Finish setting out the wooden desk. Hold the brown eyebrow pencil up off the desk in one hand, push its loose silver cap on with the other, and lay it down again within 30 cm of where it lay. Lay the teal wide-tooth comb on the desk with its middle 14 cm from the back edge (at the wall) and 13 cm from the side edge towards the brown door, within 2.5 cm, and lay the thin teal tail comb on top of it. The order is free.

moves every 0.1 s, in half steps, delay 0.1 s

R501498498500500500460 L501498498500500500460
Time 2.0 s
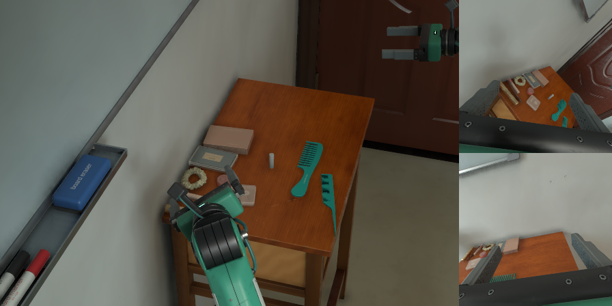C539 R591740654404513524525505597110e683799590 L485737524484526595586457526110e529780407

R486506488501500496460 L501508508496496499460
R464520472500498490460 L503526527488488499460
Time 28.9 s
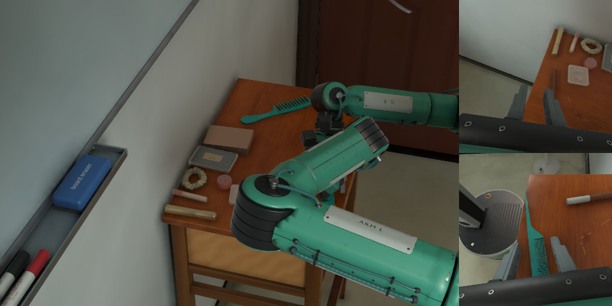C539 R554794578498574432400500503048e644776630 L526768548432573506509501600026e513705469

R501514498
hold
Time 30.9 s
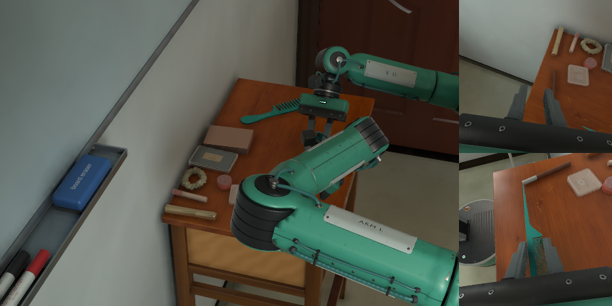C539 R546785607476574437407500536026e649768635 L526768548432573506509501600026e513705469

R472500608500538500500e499496502
R472502608502540501500
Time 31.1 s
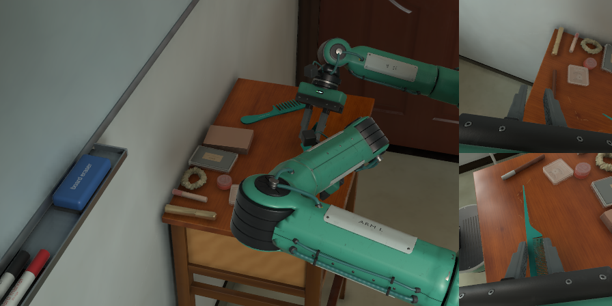C539 R543785618468574441412500548026e650766636 L526768548432573506509501600026e513705469

R472500608502540501500
R474500609502538501500
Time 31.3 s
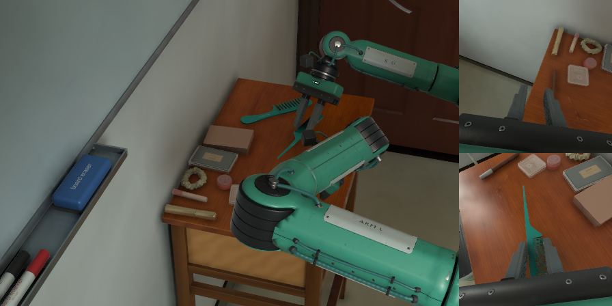C539 R540785630460573445420501560026e649765636 L526768548432573506509501600026e513705469

R474498609502538501500
R474500609502538501500
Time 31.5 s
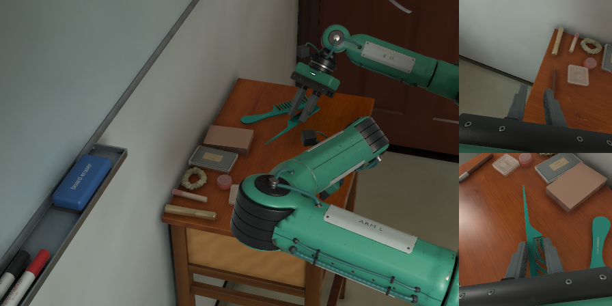C539 R537785641453573451429501570025e648764637 L526768548432573506509501600026e513705469

R476504603500536500500
R478512593501534498500e467504498
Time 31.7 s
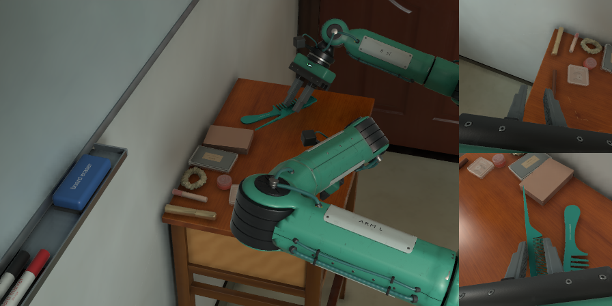C539 R534786653446573458439500579025e646763638 L526768548432573506509501600026e513705469

R485526563503524500500
R492536531502512501500
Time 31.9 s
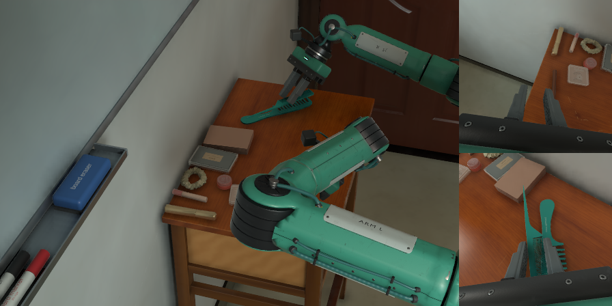C539 R532787663442574465449501586025e643763638 L526768548432573506509501600026e513705469

R499540509
R501534498
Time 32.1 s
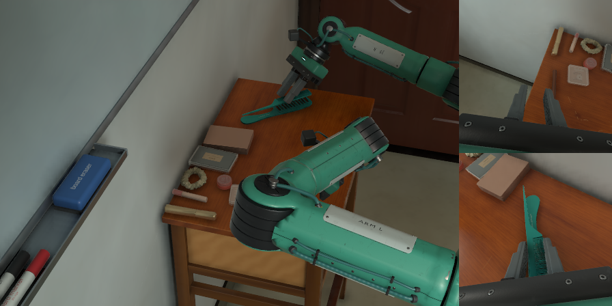C539 R531791668440574468453501588025e642764637 L526769548432573506509501600026e513705469

R501520496
R501506496
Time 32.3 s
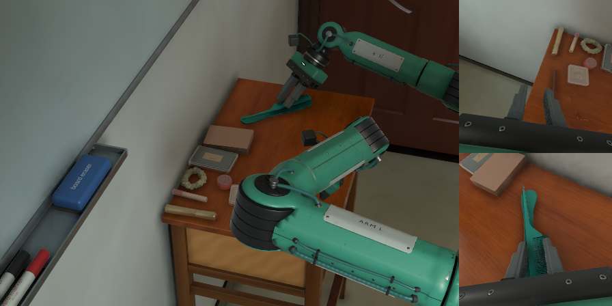C539 R531795668440574468454501589025e642766636 L526768548432573506509501600026e513705469

hold
hold
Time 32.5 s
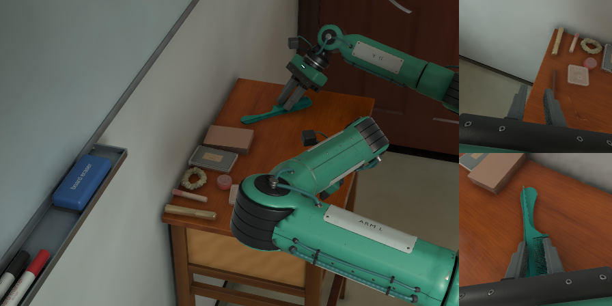C539 R531796668440574468454501589026e642766636 L526768548432573506509501600026e513705469

R501498498500500500517
hold
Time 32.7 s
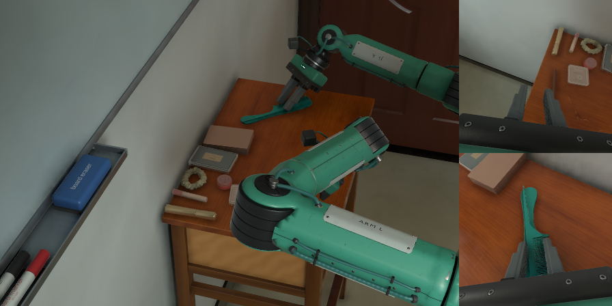C539 R531796668440574468454500589026e642766636 L526768548432573506509501600026e513705469

hold
hold
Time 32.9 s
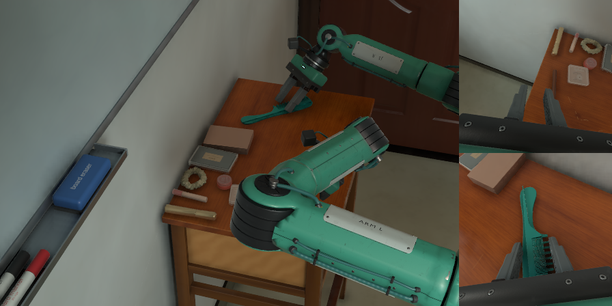C539 R531796668440574468454501589043e642766636 L526768548432573506509501600026e513705469

R501492498
R501468498
R506438499502500501538
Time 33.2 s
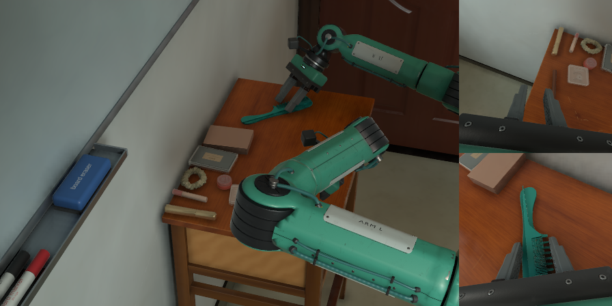C539 R531796668440574468454501589043e642766636 L526768548432573506509501600026e513705469

R518414506
R532402513
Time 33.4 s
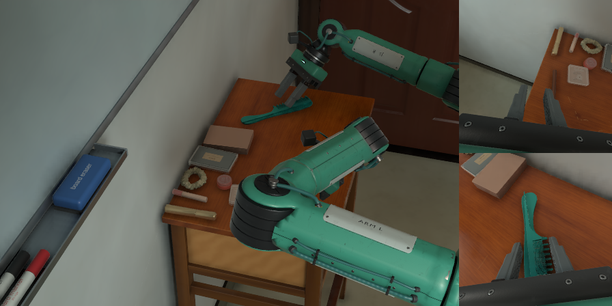C539 R531790668440574469454500589044e642764637 L526769548432573506509501600026e513705469

R542400517e516460519
R543404518e516462516
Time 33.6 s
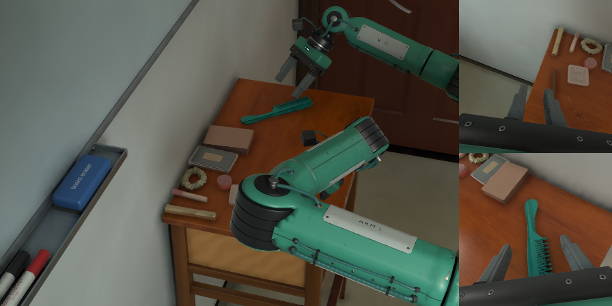C539 R533783669440574469454500589077e645759640 L526768548432573506509501600026e513705469

R538424515e514468512
R529442511e509474509
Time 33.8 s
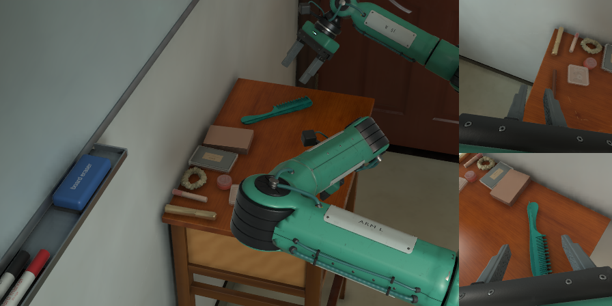C539 R538771672440574469454500589081e647755641 L526769548432573506509501600026e513705469

R517470504
hold
